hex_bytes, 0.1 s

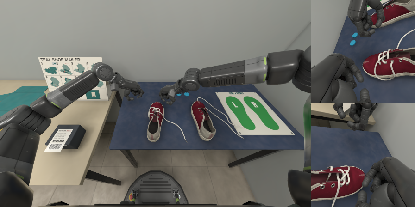R 60 449 396, -2 100 -7, -69 4 72, 1, tips 17 35 106, 18 59 108, 7 43 73, -10 40 64, -21 39 58. L -115 435 410, 4 100 -8, -89 0 -46, 5, tips 18 -32 107, 18 -62 108, 6 -43 74, -10 -40 66, -21 -39 60. Base. Head 0 46. Camera 602, 0 76 66, 100 0 0

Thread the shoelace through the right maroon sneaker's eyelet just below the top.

83D80D8257FC7EE8DEF72800800800800800800800800800800800800800800800800800800800800800F2B800800800800800800800800800800800800800800800800800800800800
